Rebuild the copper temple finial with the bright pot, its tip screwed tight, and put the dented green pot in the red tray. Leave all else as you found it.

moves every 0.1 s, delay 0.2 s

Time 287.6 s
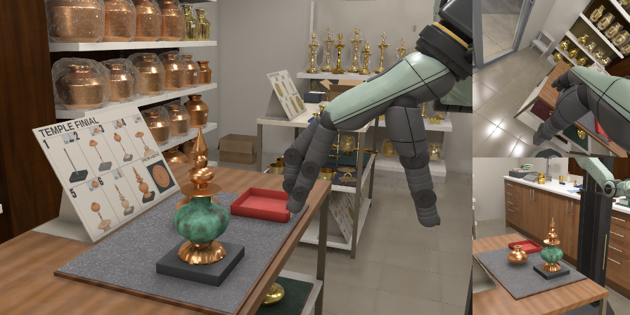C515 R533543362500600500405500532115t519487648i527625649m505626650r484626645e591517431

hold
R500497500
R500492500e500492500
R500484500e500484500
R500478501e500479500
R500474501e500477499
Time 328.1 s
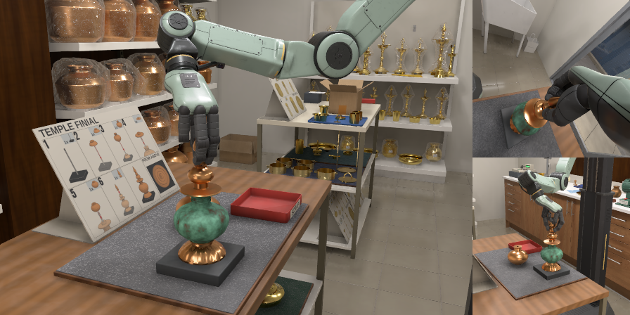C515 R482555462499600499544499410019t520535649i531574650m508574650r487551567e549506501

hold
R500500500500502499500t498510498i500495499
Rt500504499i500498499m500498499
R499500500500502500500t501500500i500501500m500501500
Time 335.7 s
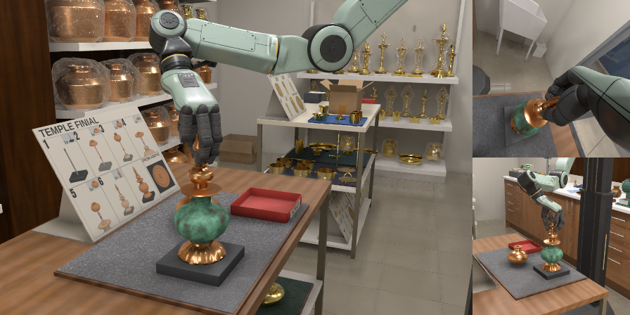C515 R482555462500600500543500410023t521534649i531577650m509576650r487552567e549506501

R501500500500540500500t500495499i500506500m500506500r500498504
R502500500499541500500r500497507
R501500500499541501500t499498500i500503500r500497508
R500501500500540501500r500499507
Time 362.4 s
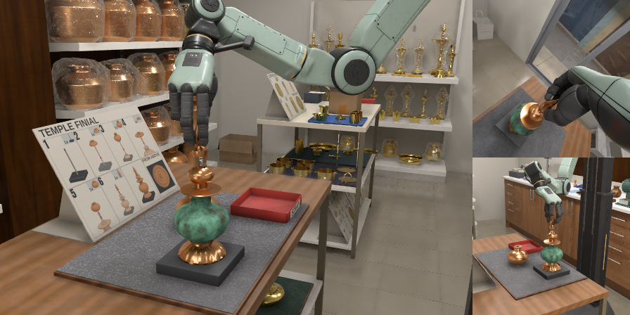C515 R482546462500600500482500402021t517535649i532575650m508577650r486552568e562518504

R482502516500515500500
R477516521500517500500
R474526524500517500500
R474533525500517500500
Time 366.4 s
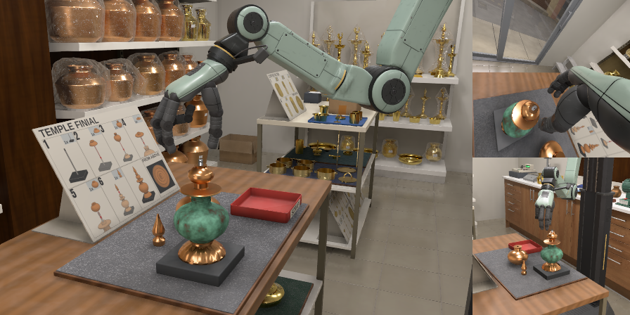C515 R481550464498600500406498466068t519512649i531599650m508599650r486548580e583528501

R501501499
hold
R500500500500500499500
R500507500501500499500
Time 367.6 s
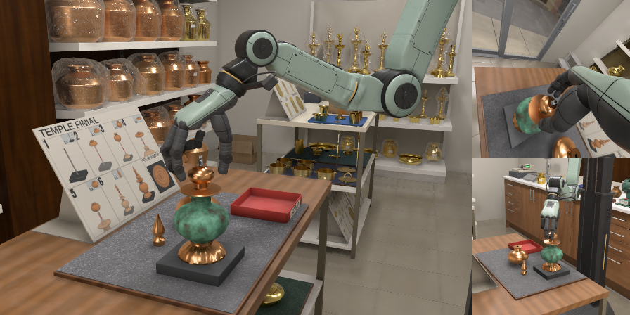C515 R482564462501600501406501467068t519512649i531599650m508599650r486548580e588530501

Rm500499500
Rt500504500i500497500m500495500
Ri500496500
Rt500504500i500495500m500494500
Rt500504500i500495500m500494500
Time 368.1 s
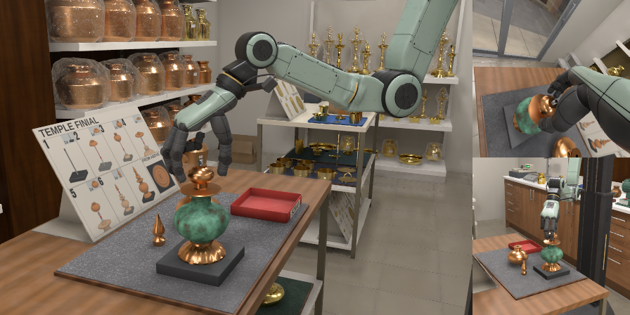C515 R482564462501600501406501467062t519515649i531597650m508596650r486548580e588530501

Rt500504500i500494500m500494500
Rt500504500i500494500m500494500
Rt500504500i500493500m500494500
Rt500505499i500493499m500499499
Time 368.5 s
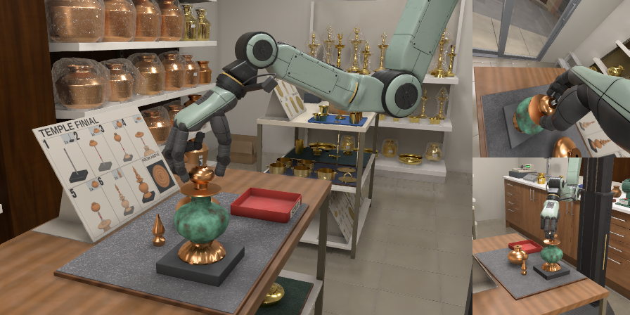C515 R482564462501600501406501467051t519519649i531590650m508589650r486548580e588530501

Rt500505499i499498499
Rt500504499i499497499m500496499
Rt501507499i499495499m500494499r500500497
Rt501510499i499492499m500492499r500500496
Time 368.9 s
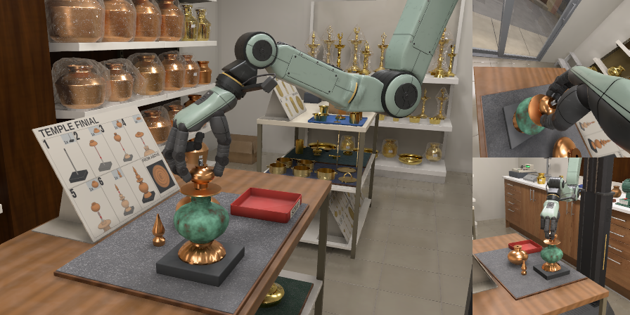C515 R482564462501600501406501467047t519522649i531588650m508588650r486548580e588530501

R501490500m500493498
R501477500r500500497
R501467501r500500497
R501462501r500500497
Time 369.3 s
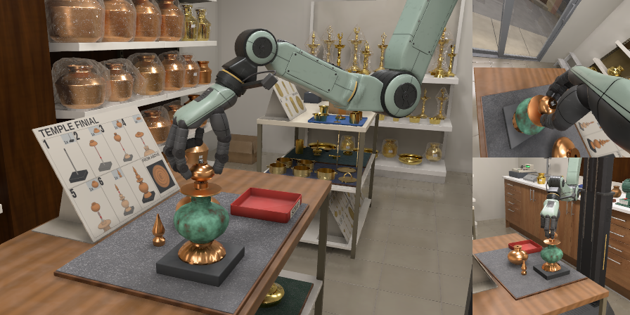C515 R482559462501600500406501467046t519522649i531587650m508587650r486548575e586530501

R499469508500502500500r500501497
R497482519500504500500t500507499i500495499m500495499r500501497
R494498532500506499500t500505499i500496500m500496500r500501497
R492509541500507499500t499497501i501502501m500502502r500499508
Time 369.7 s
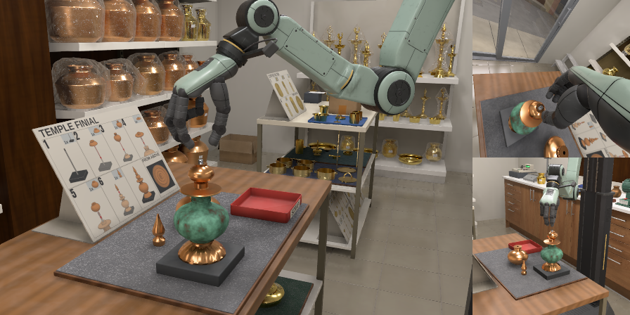C515 R482547466500600500405500470029t520532648i530579649m508580648r486549571e583528501

R495509527t499498502i501500501m500500502
R498503508t499500501i500497500m500497501
R500500499t500504500i500496500
R500500499500500500500t500506500i500496500m500495500r500500501
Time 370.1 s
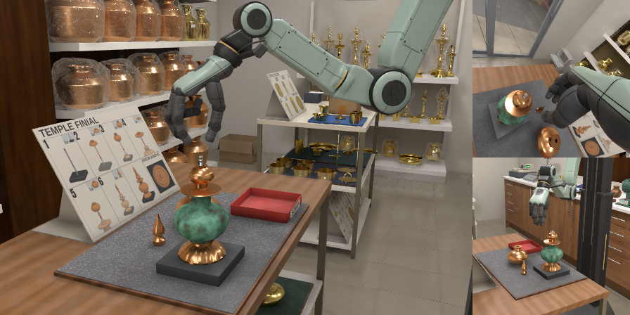C515 R480549477501600500403501476028t519532649i531578650m508579650r486548579e583529504

Ri500496500m500495500
R500500501t500504500i500496500m500495500
Rt500504500i500496500m500495500
Rt500505500i500496500m500495500
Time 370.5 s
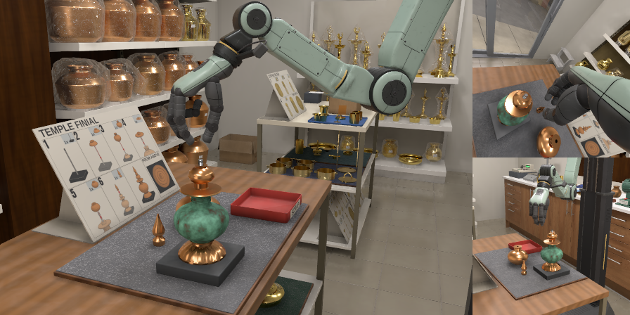C515 R480549477501600500403501476016t519538649i531573650m508572650r486548580e583529504

Ri500496500m500495500
Rt500505500i500495500m500495500
Rt500505500i500495500m500495500
Rt500505500i500495500m500496500
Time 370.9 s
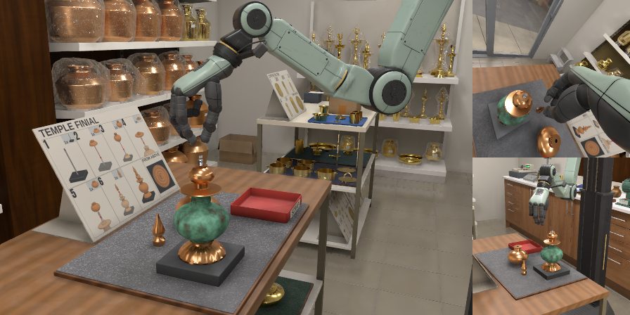C515 R480549477501600500403501476005t520543649i531568650m508566650r486548580e583529504

Rt500499500i500503500m500504500
R500500500500499500500t500494500i500508500m500509500
Rt500490500i500511500m500512500
R500499500500499500500t500489500i500511500m500512500
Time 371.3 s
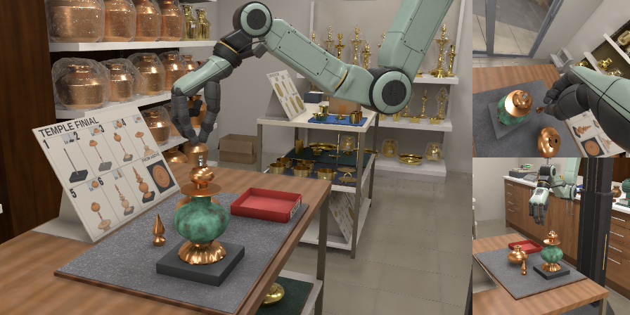C515 R480549477501600500403501475005t520544649i531568650m508568650r486548580e583529504

R501498499500498500500t500489500i500511500m500511500
R501494495500498500500t500489500i500511500m500511500
R502491490500498500500t500489500i500511500m500511500
R504495479500497501500t500488500i500511500m500511500
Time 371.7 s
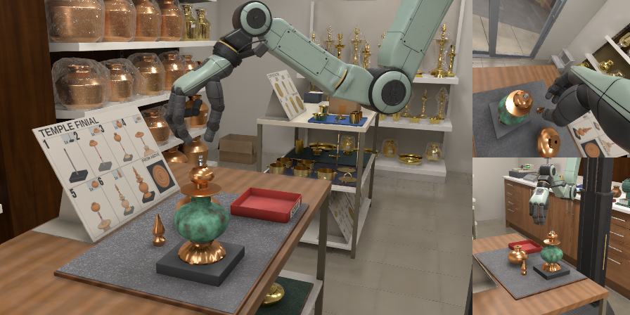C515 R480548476501600500404501473033t520531649i531582650m508582650r486548580e583529504

R505502470500495501500t500488500i500511500m500511500
R506506471500496500500t500489500i500510500m500510500
R504507477500497500500i500507500
R503505487
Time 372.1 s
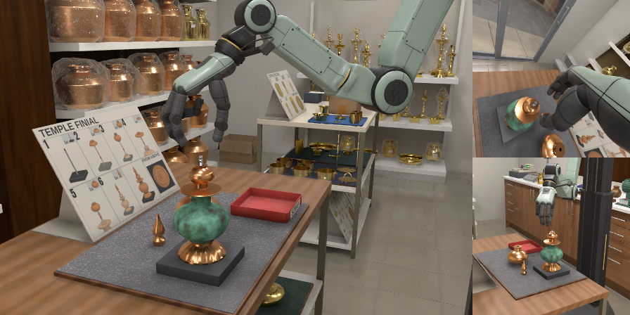C515 R482548465500600500405500467061t519516649i531596650m508597650r486548580e583528501

hold
hold
hold
R499510500
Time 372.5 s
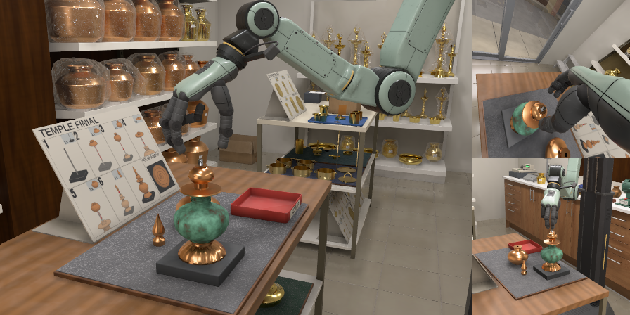C515 R483549462500600500406501466068t519513649i531600650m508599650r486548580e583528500

R498521500
R499526501
R500527501
R501521500500500501500
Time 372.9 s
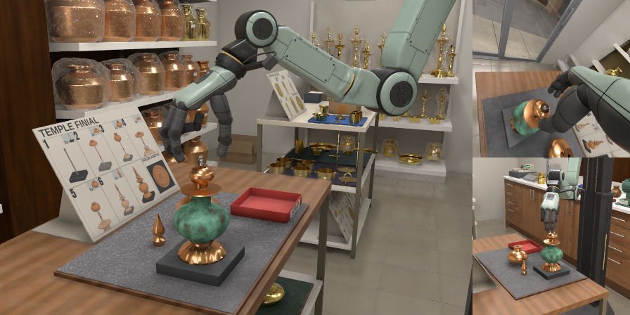C515 R482557462501600500406501466068t519513649i531600650m508600650r486548580e585529501

R501513500
R500507500
R500502500
hold
